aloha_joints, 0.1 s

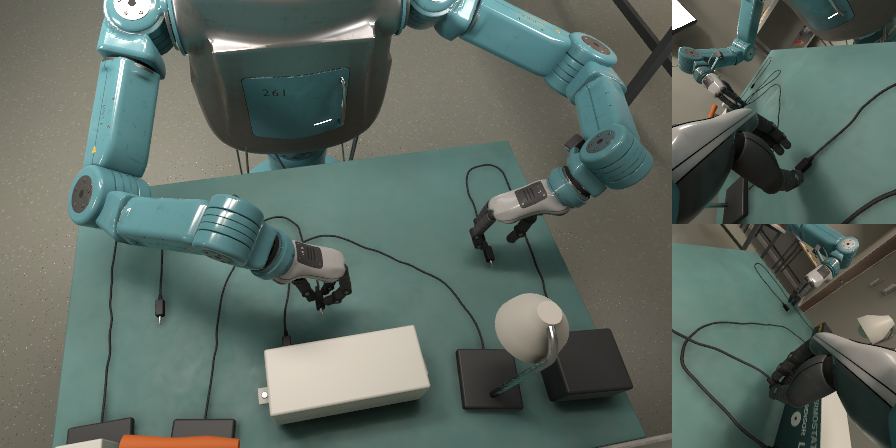R joints 80 19 -49 92 75 -84 -30, 564 -17 871, 14 -1 -99, 5 100 0, 8, tips 14 34 125, 23 55 127, 4 57 126. L joints 68 63 -41 100 107 -85 -67, 506 298 854, 13 -1 -99, 8 100 0, 36, tips 15 -21 124, 21 -73 126, 5 -73 126. Torso joints 157. Base. Camera 832 -52 1542, -50 10 -86, 17 99 2
[1.187, 1.108, -0.708, 1.741, 1.875, -1.478, -1.166, 0.38, 0.015, -0.021, 0.124, 0.021, -0.073, 0.126, 0.005, -0.073, 0.126, 1.395, 0.323, -0.859, 1.604, 1.305, -1.461, -0.532, 0.08, 0.014, 0.034, 0.125, 0.023, 0.055, 0.127, 0.004, 0.057, 0.126, 0.157, 0.000, 0.000, 0.000]

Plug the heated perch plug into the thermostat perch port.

[1.187, 1.108, -0.708, 1.741, 1.876, -1.477, -1.167, 0.38, 0.016, -0.021, 0.124, 0.020, -0.072, 0.126, 0.005, -0.072, 0.126, 1.452, 0.165, -0.906, 1.442, 1.266, -1.431, -0.557, 0.00, 0.017, 0.055, 0.117, 0.020, 0.040, 0.121, 0.004, 0.050, 0.123, 0.157, 0.000, 0.000, 0.000]
